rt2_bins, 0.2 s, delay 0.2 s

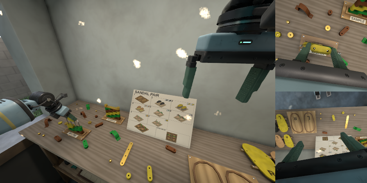R 412 -129 451, 0 0 -100, 0 100 0, 110. L 587 528 132, 39 -8 -92, -19 -98 0, 58. Base. Camera 193 15 549, 89 15 -43, 16 -99 0

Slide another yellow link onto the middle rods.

0 128 128 128 128 128 128 0 128 128 126 128 128 128 142 128 128 128
